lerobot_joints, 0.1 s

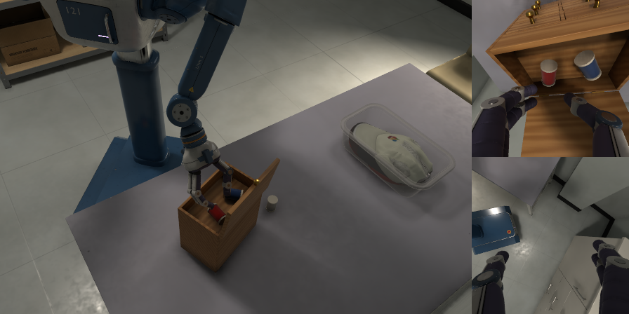R joints 172 10 102 2 -54 8, 539 -231 483, 25 18 -95, 95 -21 21, 126, tips 0 -75 146, 12 74 147, -12 74 147. L joints 146 38 116 -113 -44 31, 545 461 244, 38 45 -81, -77 64 0, 41, tips 0 29 146, 12 -28 147, -12 -28 147. Torso joints 774. Camera 1106 563 1060, -65 -7 -76, -19 98 7
{"right_j1.pos": 171.7, "right_j2.pos": 9.8, "right_j3.pos": 102.1, "right_j4.pos": 2.0, "right_j5.pos": -54.4, "right_j6.pos": 7.5, "right_grip.pos": 100, "right_thumb_x.pos": 0.0, "right_thumb_y.pos": -74.9, "right_thumb_z.pos": 145.6, "right_index_x.pos": 11.5, "right_index_y.pos": 73.6, "right_index_z.pos": 146.7, "right_middle_x.pos": -11.5, "right_middle_y.pos": 73.6, "right_middle_z.pos": 146.7, "left_j1.pos": 146.5, "left_j2.pos": 38.4, "left_j3.pos": 116.2, "left_j4.pos": -113.3, "left_j5.pos": -43.8, "left_j6.pos": 31.1, "left_grip.pos": 32, "left_thumb_x.pos": 0.0, "left_thumb_y.pos": 29.4, "left_thumb_z.pos": 145.7, "left_index_x.pos": 11.5, "left_index_y.pos": -28.1, "left_index_z.pos": 146.6, "left_middle_x.pos": -11.5, "left_middle_y.pos": -28.3, "left_middle_z.pos": 147.1, "t1.pos": 774.0}

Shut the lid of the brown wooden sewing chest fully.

{"right_j1.pos": 171.8, "right_j2.pos": 9.8, "right_j3.pos": 102.1, "right_j4.pos": 1.9, "right_j5.pos": -54.4, "right_j6.pos": 7.5, "right_grip.pos": 100, "right_thumb_x.pos": 0.0, "right_thumb_y.pos": -74.9, "right_thumb_z.pos": 145.6, "right_index_x.pos": 11.5, "right_index_y.pos": 73.6, "right_index_z.pos": 146.8, "right_middle_x.pos": -11.5, "right_middle_y.pos": 73.6, "right_middle_z.pos": 146.8, "left_j1.pos": 147.3, "left_j2.pos": 38.0, "left_j3.pos": 116.2, "left_j4.pos": -111.6, "left_j5.pos": -44.5, "left_j6.pos": 29.0, "left_grip.pos": 43, "left_thumb_x.pos": 0.0, "left_thumb_y.pos": 40.4, "left_thumb_z.pos": 145.7, "left_index_x.pos": 11.5, "left_index_y.pos": -39.1, "left_index_z.pos": 146.6, "left_middle_x.pos": -11.5, "left_middle_y.pos": -39.3, "left_middle_z.pos": 147.1, "t1.pos": 774.0}
